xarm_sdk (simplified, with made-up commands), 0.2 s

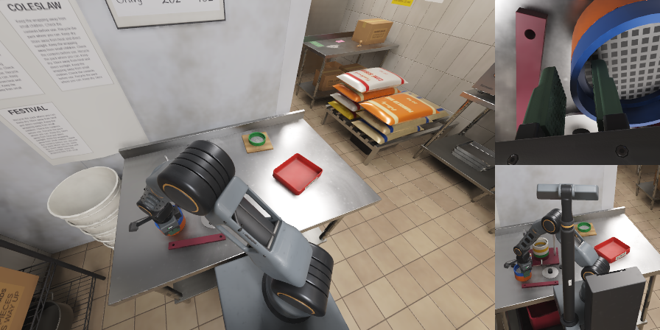R 378 324 67, 0 0 -100, 96 29 0, 26. Base. Head -18 48. Camera 15 142 747, 63 -21 -75, -31 -95 0
arm.set_servo_cartesian([378.5, 324.2, 66.9, 179.9, -0.1, 106.7])
arm.set_gripper_position(233)
base.move(0.0, 0.0, 0.0)
head.move(-18.1, 48.3)

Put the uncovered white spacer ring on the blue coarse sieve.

arm.set_servo_cartesian([378.5, 324.3, 75.8, 179.8, -0.1, 106.7])
